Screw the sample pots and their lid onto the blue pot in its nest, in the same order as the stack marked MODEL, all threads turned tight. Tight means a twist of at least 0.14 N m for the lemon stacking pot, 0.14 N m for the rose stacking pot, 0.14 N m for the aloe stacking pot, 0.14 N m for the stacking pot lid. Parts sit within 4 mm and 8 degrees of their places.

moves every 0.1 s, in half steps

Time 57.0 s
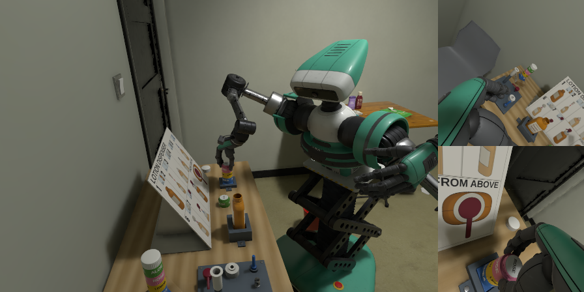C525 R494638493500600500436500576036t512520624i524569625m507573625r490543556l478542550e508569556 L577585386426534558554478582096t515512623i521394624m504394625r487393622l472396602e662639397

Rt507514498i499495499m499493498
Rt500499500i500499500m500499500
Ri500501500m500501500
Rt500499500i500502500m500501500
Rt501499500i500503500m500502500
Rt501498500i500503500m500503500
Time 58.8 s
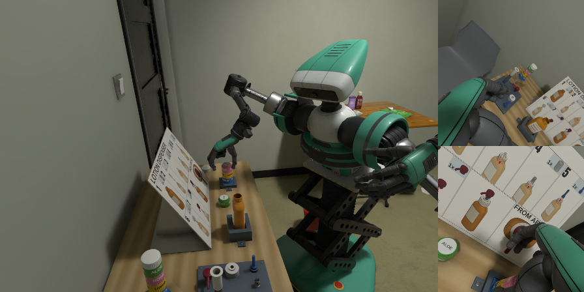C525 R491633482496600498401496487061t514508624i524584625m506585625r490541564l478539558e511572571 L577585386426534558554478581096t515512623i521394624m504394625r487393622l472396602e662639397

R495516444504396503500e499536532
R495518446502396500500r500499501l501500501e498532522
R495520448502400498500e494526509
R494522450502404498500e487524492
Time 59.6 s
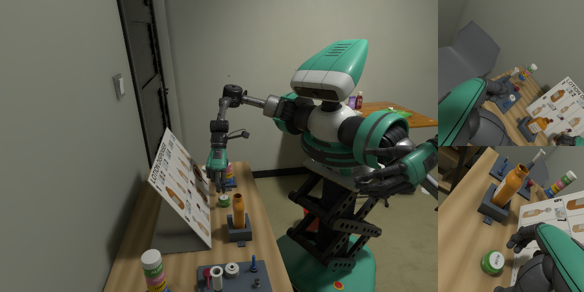C525 R490641461499600500494500400061t514508624i524584625m506585625r490540566l479539560e505584568 L577584386426534558554478582096t515512623i521394624m504394625r487393622l472396602e662639397

R500512478501454496500
R502506490498476498500
hold
hold
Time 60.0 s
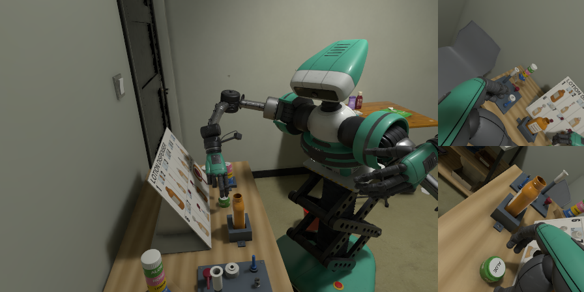C525 R490642458500600500516500401061t514508624i524584625m506585625r490540566l479539560e503588563 L577585386426534558554478582096t515512623i521394624m504394625r487393622l472396602e662639397

hold
R504516499
R507532497t501503500i500498500m500498500e499500496
R507544497t501507500i500496500m500497500r500500499l500500499e497506493
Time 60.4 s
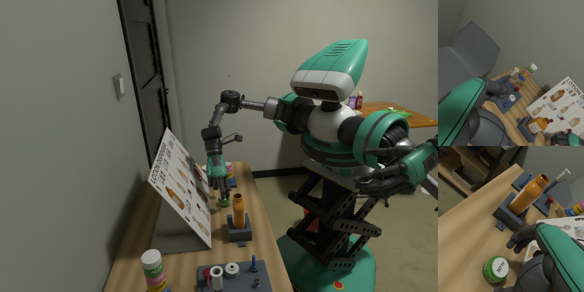C525 R490646458501600500515500401060t515509624i524584625m506584625r490540566l479539560e503588563 L577585386426534558554478582096t515512623i521394624m504394625r487393622l472396602e662639397

R504542499t500502500i500497500m500498500r500501500
R502536500t500501500r500501500
R502524500t500508499i500495500m500495499r500500499
R500512500t500502500i500498500m500498500r500499500l500500501
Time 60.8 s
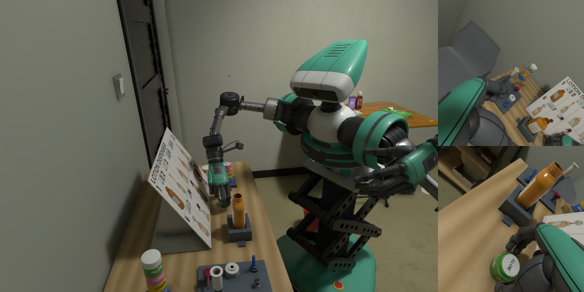C525 R491653458501600500515500401051t515514624i524580625m506581625r490541566l479539559e502591562 L577584386426534558554478582096t515512623i521394624m504394625r487393622l472396602e662639397

R500504500t500505500i500497500m500497500l500499500
Rt500498500i500500501r500500501
Rm500499500
Rt500501500i500498500m500498500
Rt500504500i500494499m500495500l500501500
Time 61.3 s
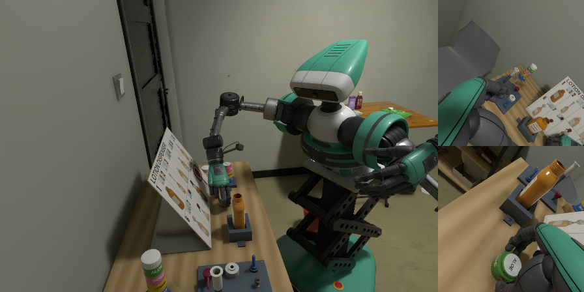C525 R491654458500600500515500401047t515516624i524578626m506578625r490540566l478538559e502591562 L577584386426534558554478582096t515512623i521394624m504394625r487393622l472396602e662639397

hold
Rt500504500i500495500m500495500
Rt500499500i500496500m500499500
Rt500508499m500497499r500500499
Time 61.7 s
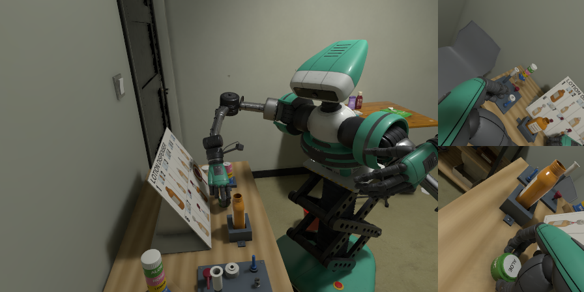C525 R491654458500600500515500401040t515518624i524572625m506574625r490540566l478539559e502591562 L577584386426534558554478582096t515512623i521394624m504394625r487393622l472396602e662639397

Rt501519497i499494499m500493498r500500497l501500498
Rt502527493i499490497m500489496
R500496500t502521495i499491498m500491497r500500497l501501497
R500476500t502522495i499488498m500488497r500500497
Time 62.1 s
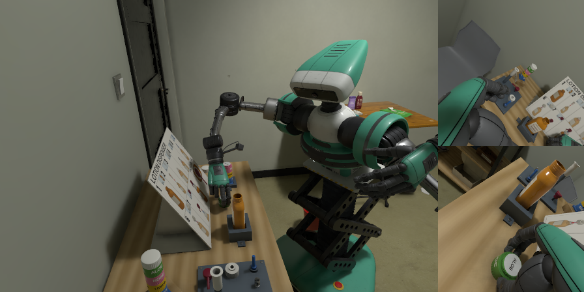C525 R491653458500600500515500401037t515521624i524572625m506574625r490540563l479540556e502591562 L577585386426534558554478582096t515512623i521394624m504394625r487393622l472396602e662639397

R500454502500496502500r500500497l500500498
R501446506501468504500t502522494i498487497r500500497l500500498
R504450515501438506500e496504485
R503450527501412508500t502525493m499487496r500501497l500501498e495504479
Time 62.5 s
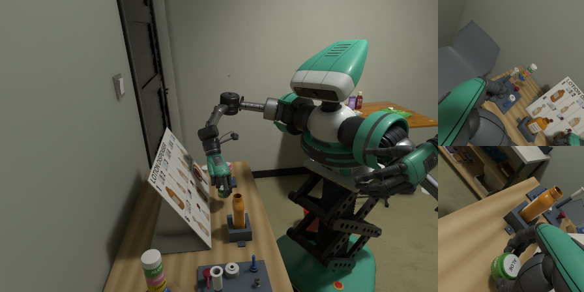C525 R491644459497600500536501407036t515521624i524571625m506573625r490540560l479540554e502590562 L577584386426534558554478582096t515512623i521394624m504394625r487393622l472396602e662639397

R503444539500400512500t502526493l500501498e496496475
R506442548502394513500m500487496r500501498l500501498e495496469
R505442552504394511500i498487497r499501498l500501498e498486465
R504446558511394508500e499478457
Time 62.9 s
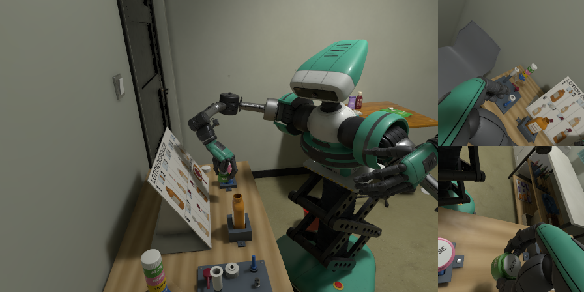C525 R492631470489599495593508464036t515521624i524571625m506573625r490541557l478542551e501589556 L577584386426534558554478582096t515512623i521394624m504394625r487393622l472396602e662639397

R504448560513392506500e500476453
R505456564516392501500r500502499e501480458
R505462566517394497500e505470468
R503472563515404494500e521426483 Le500498500
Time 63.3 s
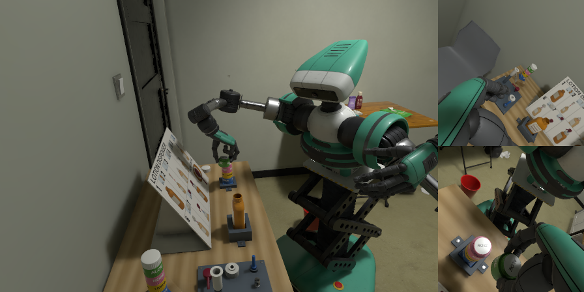C525 R493622483492600496592509539036t515521624i524571625m506573625r490543556l478542551e502584549 L577584386426534558554478582096t515512623i521394624m504394625r487393622l472396602e662639397

R504482562512414492500e536394490
R503488555510430490500e544396493
R502492545508444489500e538424494
R499496528505466493500e523458496
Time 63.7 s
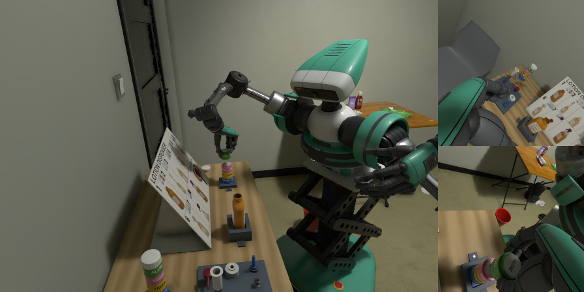C525 R494620493499600499564501576036t515521624i524571625m506573625r490543556l478542551e509565548 L577584386426534558554478582096t515512623i521394624m504394625r487393622l472396602e662639397

hold
R499500504502498498500
hold
R500500500
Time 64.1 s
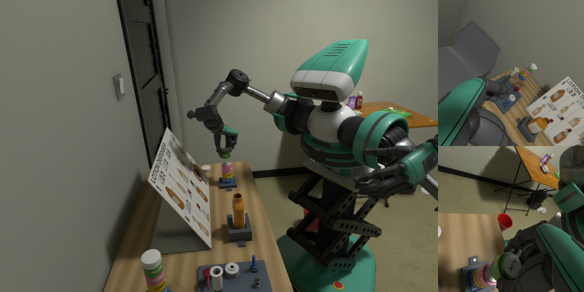C525 R494620494501600500562499578036t515521624i524571625m506573625r490543556l478542551e510563548 L577585386426534558554478582096t515512623i521394624m504394625r487393622l472396602e662639397

R502510500
R502520500500500502500
R502528500
R502530500
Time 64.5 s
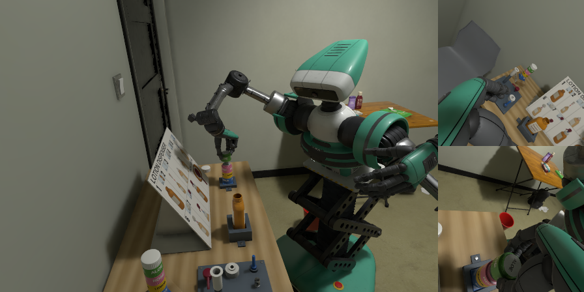C525 R494625494500600500562500578036t515521624i524571625m506573625r490543556l478542551e509565548 L577584386426534558554478582096t515512623i521394624m504394625r487393622l472396602e662639397

R502526500e498504498
R502520500
R502514498
R500510500
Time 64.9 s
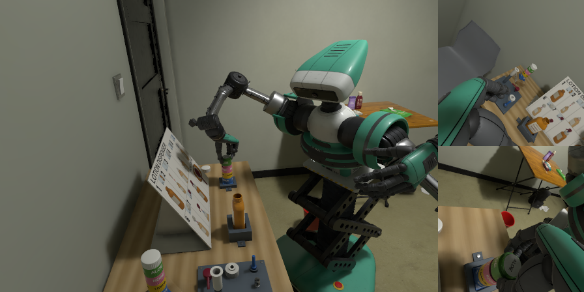C525 R495629494500600500562500578036t515521624i524571625m506573625r490543556l478542551e509566547 L577584386426534558554478582096t515512623i521394624m504394625r487393622l472396602e662639397

R500504500500516500500
R500502500500536500500e489520514
R502500500500566500500
R502500502500596502500e487536555
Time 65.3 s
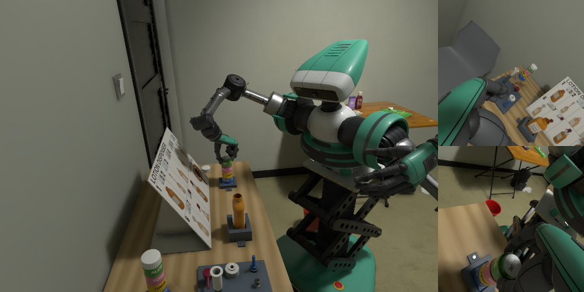C525 R495630493500600501585500553036t515521624i524571625m506573625r490543556l478542551e507569550 L577584386426534558554478582096t515512623i521394624m504394625r487393622l472396602e662639397

R502500502500612502500e489542573
R500500500498616500500e495548586
R500500500498616500500e505552598
R500502500500616502500
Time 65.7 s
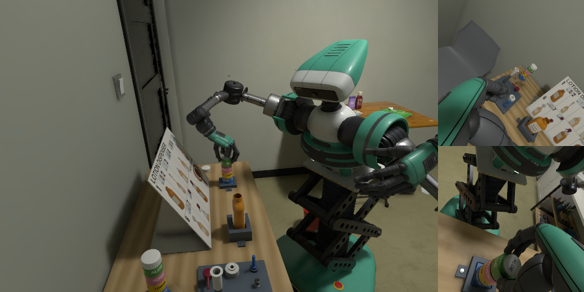C525 R495630494500600501596500473036t515521624i524571625m506573625r490543556l478542551e507578567 L577584386426534558554478581096t515512623i521394624m504394625r487393622l472396602e662639397

R502502500500616502500
R502500498498618502500
R500502498498618502500
R500500498498616502500
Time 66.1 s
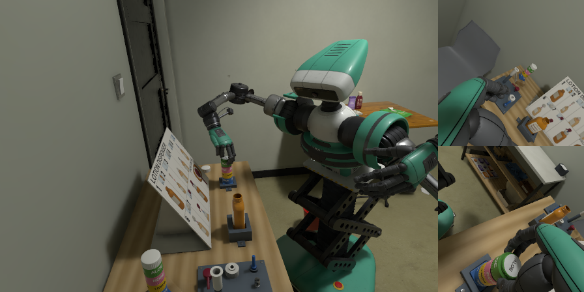C525 R495630494500600501544501410036t515521624i524571625m506573625r490543556l478542551e515585587 L577584386426534558554478581096t515512623i521394624m504394625r487393622l472396602e662639397

R500500498498610502500
R500500498498604500500
R500500498500602500500
R500500498500602500500
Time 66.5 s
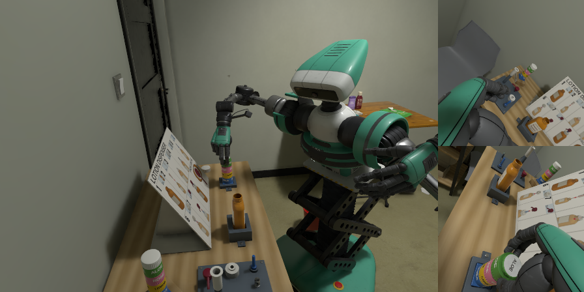C525 R495630494500600501479501402036t515521624i524571625m506573625r490543556l478542551e522590598 L577584386426534558554478581096t515512623i521394624m504394625r487393622l472396602e662639397

R500498498500602500500e495502495
R498498498500606500500
R498500498502610502500
R498498500502614502500e462430428
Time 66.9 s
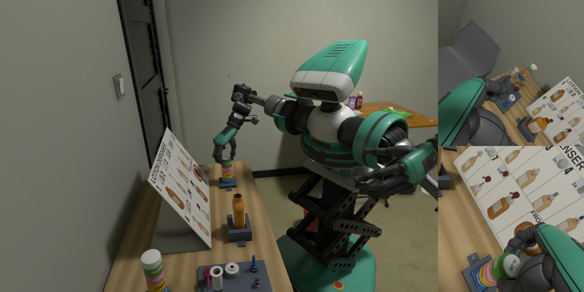C525 R495630493501600500413500451036t515521624i524571625m506573625r490543556l478542551e519587594 L577584386426534558554478582096t515512623i521394624m504394625r487393622l472396602e662639397

R498498500502616502500
R496498501502618500500
R498500502502618500500e470430377
R498500502504618501500e480438381
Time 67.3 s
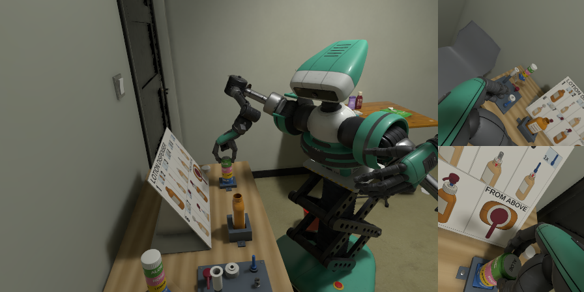C525 R494630493500600499405501532036t515521624i524571625m506573625r490543556l478542551e511573574 L577584386426534558554478582096t515512623i521394624m504394625r487393622l472396602e662639397

R498498502504612501500t502519496i499491498m500491498
R500498502504588501500t501505499i500497499m500497499e493474420
R500498502504560501500t500499500i500501500m500501500e507466446
R502498502502530500500t500499500i500501500m500501500
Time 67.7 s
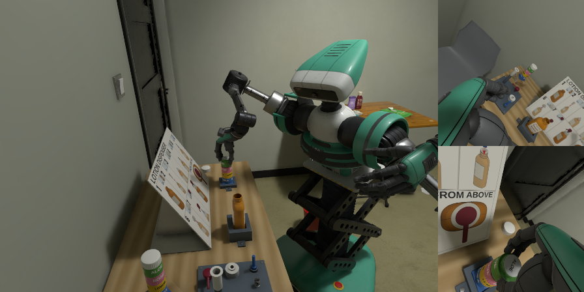C525 R494630494499600500437499577040t514518624i524572625m506574625r490543556l478542551e510565557 L577584386426534558554478582096t515512623i521394624m504394625r487393622l472396602e662639397

R502498500t500499500i500502500m500502500
R502500500500502498500t501498500i500503500m500502500
Rt501496500i499505500m500504500r500499502l500499501
Rt501497500r500498504l500498504
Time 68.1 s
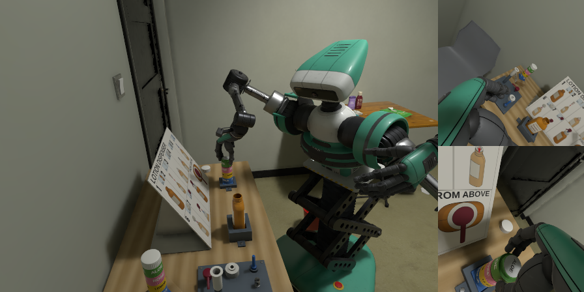C525 R495630494500600500438500579045t515516624i524576625m506577626r490543556l478542551e510564556 L577585386426534558554478582096t515512623i521394624m504394625r487393622l472396602e662639397

R500498500500494500500i500503500r500497505l501497504
R500498500500478500500t500498500i500503500m500502500r500499506l501499505
R500500500500456500500
R500500500500424500500r500500504l500500503e510506561
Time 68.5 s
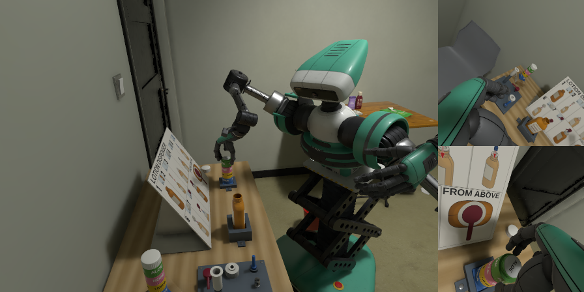C525 R494630493500600500422500563052t515513624i523580625m506580626r490541563l479540557e511565559 L577585386426534558554478581096t515512623i521394624m504394625r487393622l472396602e662639397

R502498500500398500500
R504498499498386498500r500500502l500500502e511556612
R504500501498384498500r500500501
R502500500498384500500
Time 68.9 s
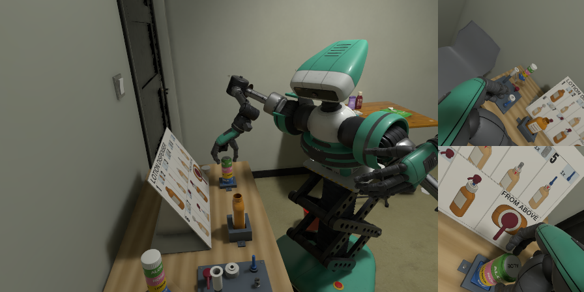C525 R495630493501600501401501487052t515513624i523580625m506580626r490540566l478539559e514574580 L577584386426534558554478581096t515512623i521394624m504394625r487393622l472396602e662639397

R502500500498384502500
R502500500498386500500
R502500500498388500500
R498498500498392500500
